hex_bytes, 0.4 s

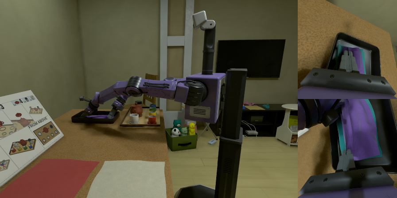R -276 377 1108, -56 78 -27, 5 36 93, 2. L -467 378 1120, -68 69 23, 6 -26 96, 2. Base. Camera 410, 0 22 98, 100 1 0

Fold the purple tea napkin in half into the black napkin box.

80181D7FD7B381982EFFF7F484F8117957E27FAFCD800800800
